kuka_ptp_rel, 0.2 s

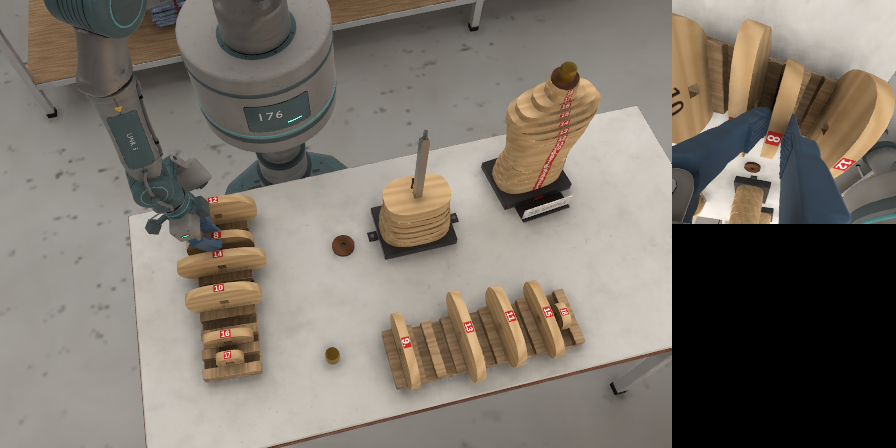R joints 40 53 121 -137 -19 15, 365 -212 91, 3 27 -96, -99 14 0, 17. Torso joints 262. Base. Camera 1059 -86 1283, -47 10 -88, 29 96 -5

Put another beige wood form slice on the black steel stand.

PTP_REL {A1 -0.10, A2 0.03, A3 -0.13, A4 -0.16, A5 -0.07, A6 0.26}
GRIP(0.4)
